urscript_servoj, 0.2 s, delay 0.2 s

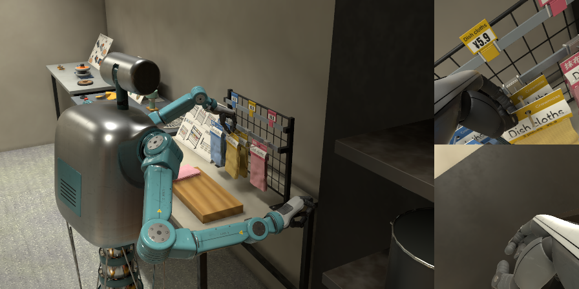R joints -49 40 50 116 22 7 38, 379 -565 263, 81 -14 -57, 56 -10 82, 6, tips 18 32 107, 18 62 108, 6 43 74. L joints 67 19 -35 80 37 -76 26, 670 136 275, 11 -19 -98, -98 15 -14, 0, tips 16 -41 123, 22 -53 125, 5 -56 125. Torso joints 295. Base. Camera -649 -1354 1005, 59 71 -37, 77 -64 0
servoj([-0.8529, 0.6945, 0.8682, 2.0297, 0.3920, 0.1184, 0.6570]) # right
rq_move(240) # right
set_thumb([0.018, 0.032, 0.107]) # right
set_index([0.018, 0.062, 0.108]) # right
set_middle([0.006, 0.043, 0.074]) # right
servoj([1.1672, 0.3370, -0.6171, 1.3915, 0.6462, -1.3183, 0.4574]) # left
rq_move(255) # left
set_thumb([0.016, -0.041, 0.123]) # left
set_index([0.022, -0.053, 0.125]) # left
set_middle([0.005, -0.056, 0.125]) # left
set_torso([0.295])
set_base([0.000, 0.000, 0.0000])

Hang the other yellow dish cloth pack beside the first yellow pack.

set_thumb([0.018, 0.031, 0.107]) # right
set_index([0.018, 0.061, 0.107]) # right
servoj([1.1596, 0.3286, -0.6250, 1.4198, 0.5748, -1.3485, 0.5515]) # left
set_thumb([0.018, -0.052, 0.120]) # left
set_index([0.020, -0.043, 0.121]) # left
set_middle([0.005, -0.053, 0.124]) # left
